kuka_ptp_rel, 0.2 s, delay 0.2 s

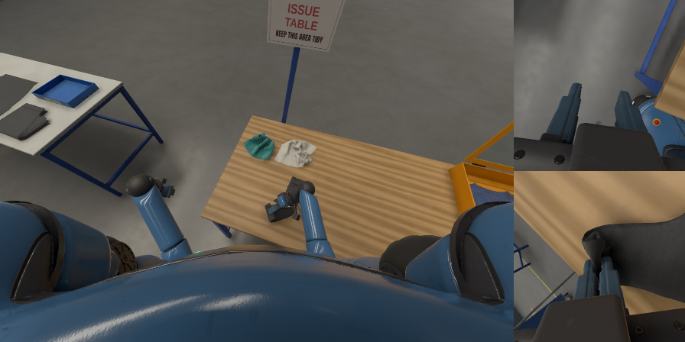R joints -1 -5 90 38 -97 -17, 351 -74 49, -20 61 -77, 24 -73 -64, 8. L joints 32 -7 124 2 -96 -42, 400 403 192, 32 15 -93, -15 -97 -21, 42. Torso joints 789. Base. Head 0 60. Camera 97 0 898, 50 0 -87, 0 -100 0

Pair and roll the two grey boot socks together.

R: PTP_REL {A1 1.59, A2 1.41, A3 -4.48, A4 2.96, A5 -0.51, A6 -2.75}
R: GRIP(6.8)
L: PTP_REL {A1 0.08, A2 -0.02, A3 0.02, A4 0.05, A5 0.00, A6 -0.06}
